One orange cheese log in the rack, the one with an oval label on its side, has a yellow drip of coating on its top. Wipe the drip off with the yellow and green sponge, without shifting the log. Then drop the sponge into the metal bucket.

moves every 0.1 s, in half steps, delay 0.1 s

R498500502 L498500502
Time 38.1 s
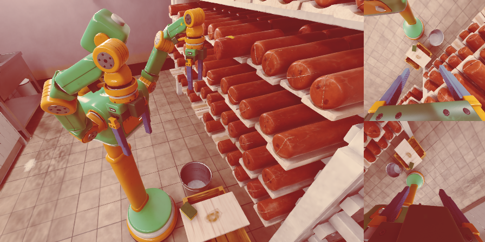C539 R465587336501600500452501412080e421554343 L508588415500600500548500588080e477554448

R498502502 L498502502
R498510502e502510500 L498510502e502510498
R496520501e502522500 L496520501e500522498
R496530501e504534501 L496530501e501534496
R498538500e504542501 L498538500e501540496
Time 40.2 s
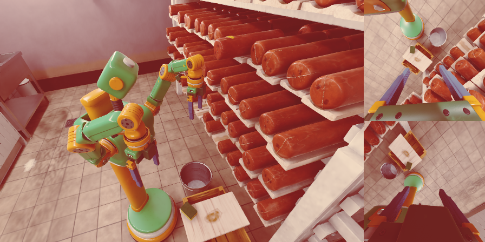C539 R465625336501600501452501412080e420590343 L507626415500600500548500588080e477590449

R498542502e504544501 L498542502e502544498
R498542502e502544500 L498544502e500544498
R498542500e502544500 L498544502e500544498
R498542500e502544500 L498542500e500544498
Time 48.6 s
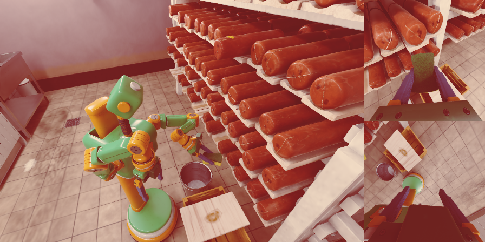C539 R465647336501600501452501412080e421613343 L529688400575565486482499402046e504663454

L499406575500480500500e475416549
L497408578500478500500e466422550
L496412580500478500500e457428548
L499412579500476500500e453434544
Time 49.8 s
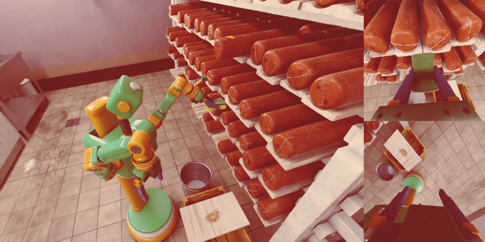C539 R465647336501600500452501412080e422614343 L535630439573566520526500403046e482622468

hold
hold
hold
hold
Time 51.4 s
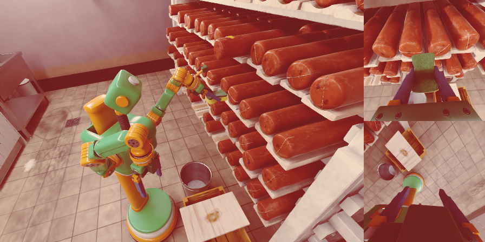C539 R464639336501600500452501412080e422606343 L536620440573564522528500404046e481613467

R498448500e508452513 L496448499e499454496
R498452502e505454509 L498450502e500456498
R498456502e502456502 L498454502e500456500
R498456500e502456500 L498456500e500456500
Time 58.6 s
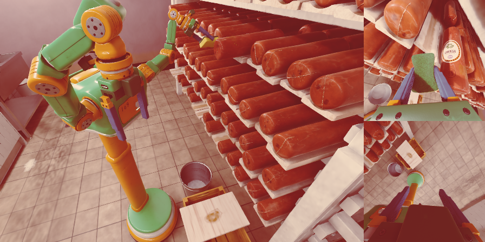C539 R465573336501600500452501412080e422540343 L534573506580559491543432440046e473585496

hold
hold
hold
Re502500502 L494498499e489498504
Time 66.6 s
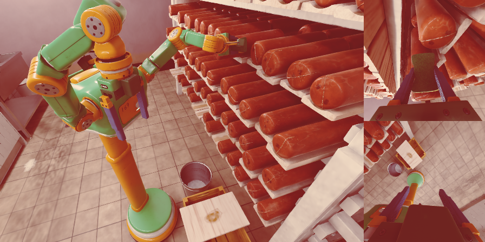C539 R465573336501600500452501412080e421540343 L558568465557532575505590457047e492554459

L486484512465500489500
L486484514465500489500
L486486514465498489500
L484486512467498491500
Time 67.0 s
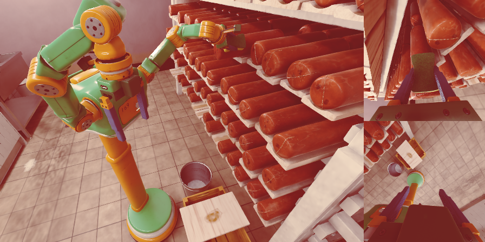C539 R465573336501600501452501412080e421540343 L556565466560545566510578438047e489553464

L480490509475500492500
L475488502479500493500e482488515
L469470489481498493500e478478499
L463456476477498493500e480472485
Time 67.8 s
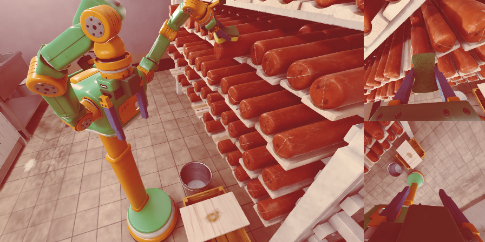C539 R464573336501600500452501412080e421540343 L545555461567560544519543412046e481547468

L455496433458496486500
L449498424460494486500e481482489
L447498419463492489500e479478481
L454500429471492492500e485480478
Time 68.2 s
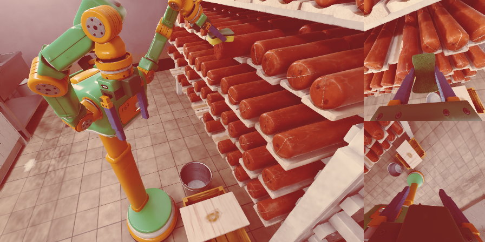C539 R465573336501600500452501412080e422540344 L537554447572564528525514404046e477544468

L472502455482496495500
L490502484
hold
hold
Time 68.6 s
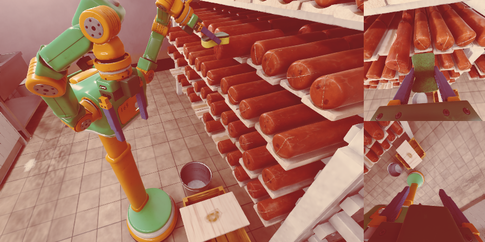C539 R464573335501600501452501412080e422540343 L531553437574564522529500404046e474542465

hold
hold
L496498501
hold
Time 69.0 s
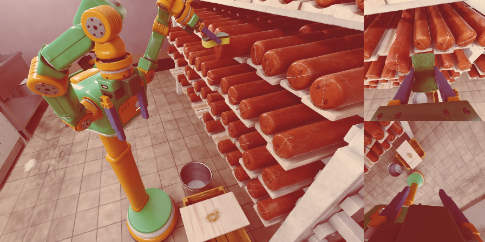C539 R465573336501600500452501412080e421540343 L531553437573564521528499404046e474542465

L498500502
hold
hold
L490538511497498506500
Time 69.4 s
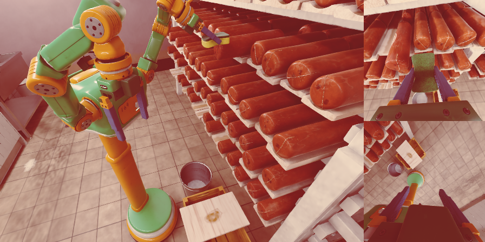C539 R465573336501600500452501412080e422540343 L531553437573564521528499404046e474542465

L485576518494494511500
L482600526493492517500e506526543
L480610527491492521500e498524544
L480614527491492521500e498528542
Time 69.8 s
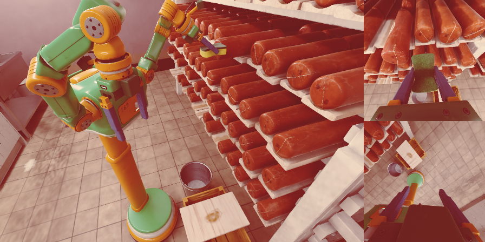C539 R465573336501600501452501412080e422540343 L529566440569569522531499405046e476546471

L482614526491492521500e505532537
L488614525491492523500
L494614525491492521500
L502612529493494519500
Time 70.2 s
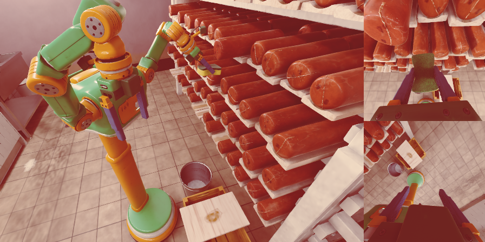C539 R465573336501600501452501412080e422540343 L526591446557580520537497407046e477553480

L506610529493494517500
L509608532494496513500
L509608534496496512500
L505606535497496510500
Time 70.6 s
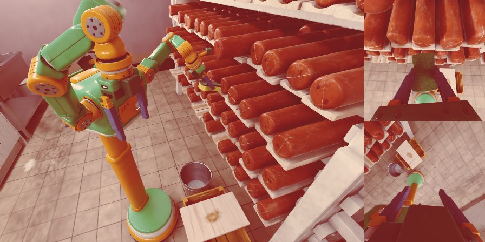C539 R465573336501600501452501412080e421540343 L528615452546587518541497409046e481567487

L501606535497496508500
L497606534497498506500
L491606537499498506500e475608517
L482604538499496506500e462596513
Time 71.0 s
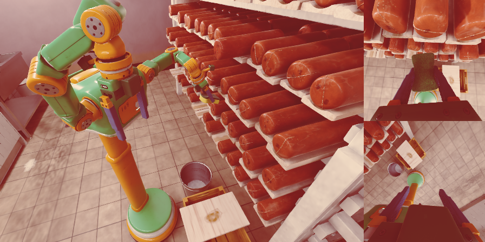C539 R465573336501600501452501412080e421540343 L529638458540590516543497410046e480587492

L476604539499496504500e452578509
L470602536499498504500e448558509
L466604536499498506500e451544505
L465604535499496508500
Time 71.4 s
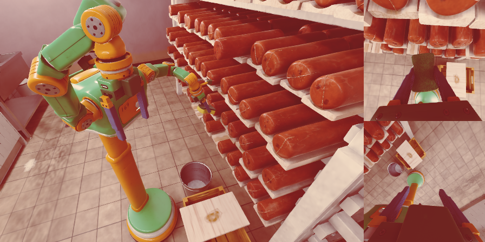C539 R465573336501600501452501412080e422540343 L525660465536592516545498411046e471604495

L466604536499496508500
L472604536499498508500
L478606539497498508500
L484606540497496506500e485544480
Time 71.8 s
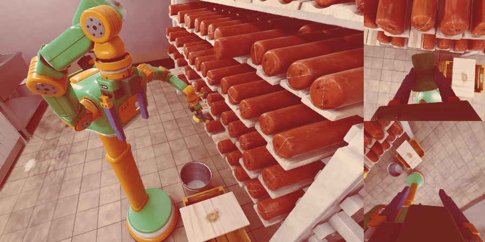C539 R465573336501600500452501412080e422540343 L518683472530594515547499412046e463611495

L488604539499496506500e492550473
L492604539499496506500e503550464
L494604542499496506500e513548455
L492600539497496506500e522548447
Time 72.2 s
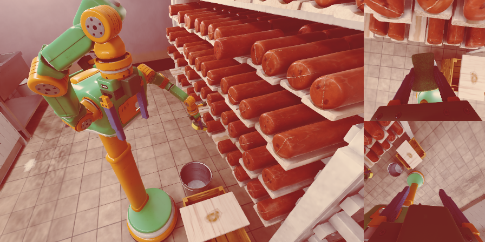C539 R465573336501600500452501412080e422540343 L516706479524596513550499413046e462621489

L493588535497498506500e531542442
L495552523499498504500
L498518512
hold
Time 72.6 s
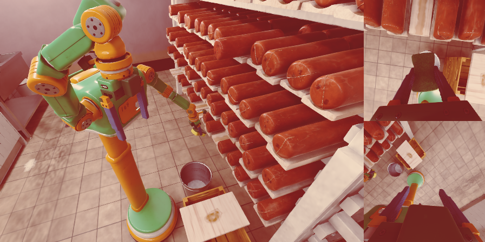C539 R465573336501600500452501412080e422540343 L515724485520597511551499414046e467629478

L499498504502500498500
hold
hold
hold
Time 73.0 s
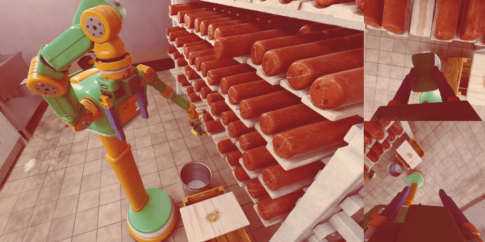C539 R465573336501600500452501412080e422540343 L515724486520597512551500414046e467629478

L498498500
R496502499 L498500500
R496506499e500506500 L498504500e500506500
R496512497e502514500 L498512500e500512502
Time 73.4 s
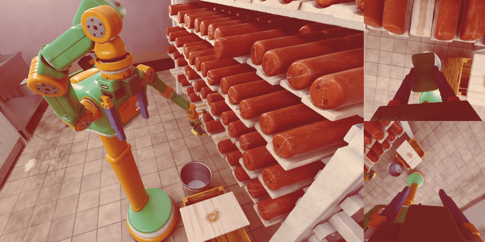C539 R465573336501600500452501412080e422540343 L515724486520597512551500414046e467629478

R496520497e502522500 L498518500e500520502
R496526499e502528500 L498524500e500526500
R496534499e500534500 L498532500e500534500
R496540499e500540500 L498538500e500540500
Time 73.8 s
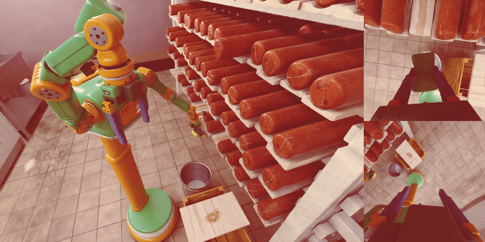C539 R465577336501600500452501412080e422544343 L515728486520597512551500414046e467633478

R496546499e500544500 L498544500e502544498
R496550499e496544497 L498550500e505546493
R496552499e495544495 L498552500e508548489
R496550499e497544495 L498548498e505546493
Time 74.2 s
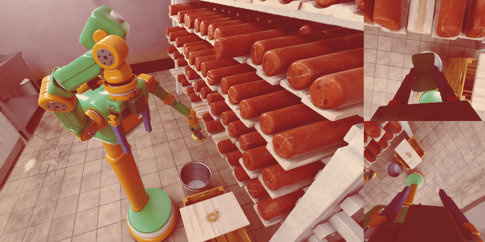C539 R465587336501600500452501412080e421553343 L515738486520597512551500414046e468642477

R496544497e500544500 L498542498e500544498
R496540499e502542502 L498540500e500542502
R496540499e502542502 L498540502e500542502
R496542499e502544500 L500540500e500542500
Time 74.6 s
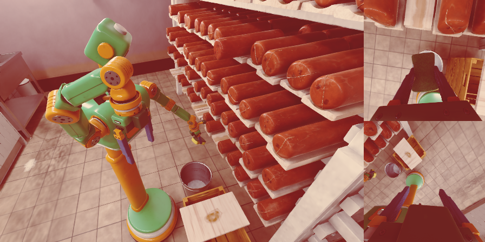C539 R465597336501600500452501412080e421562343 L515747486520597512551500414046e468651476

R496544499e502544498 L498542500e500544498
R496546499e500544498 L498544500e503544496
R496544499e500544500 L498542500e500542500
R496544499e502544500 L498542500e500544498
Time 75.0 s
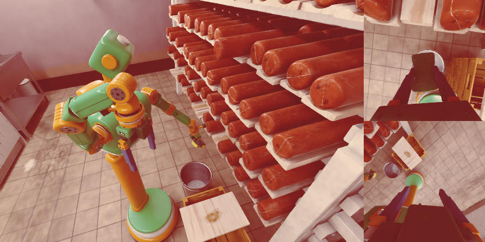C539 R465606336501600500452501412080e420571342 L515757486520597512551500414046e468661476

R498542500e502544500 L498542500e500544500
R498540500e504544501 L500540500e500542500
R496540497e504542503 L500538500e500542502
R496546497e500542500 L498542500e502544498
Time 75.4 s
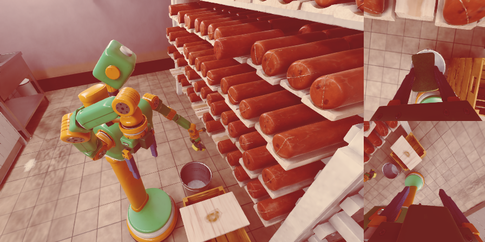C539 R465614336501600500452501412080e421580343 L515766486520597512551500414046e468670476

R496546499e500542500 L498544500e502542498
R496542499e502544500 L498542500e500542500
R496540499e502544500 L498540500e498542502
R498540500e502544500 L498540500e498542502
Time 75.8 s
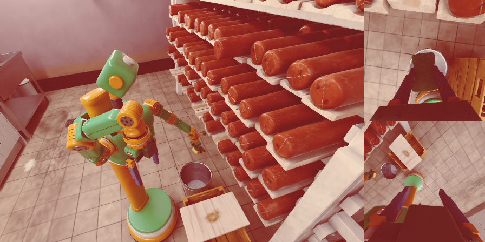C539 R465624336501600500452501412080e420589343 L515775486520597512551500414046e468678476

R498544500e500544500 L498542500e502544498
R496544499e500542500 L500542500e502542498
R496542499e500544500 L500540498e500542500
R496544499e500544500 L498542500e500544500
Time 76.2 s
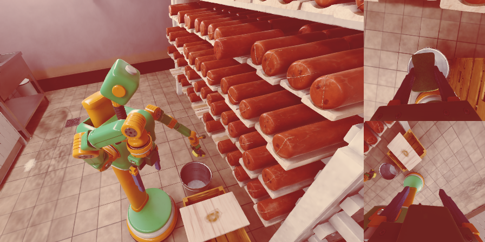C539 R465633336501600500452501412080e420598343 L515784486520597512551500414046e468687476

R498544500e502544500 L498542500e500544502
R498544500e502544500 L498542500e500544500
R496544497e500544500 L498544500e500544498
R496544497e500544500 L498544500e502544498
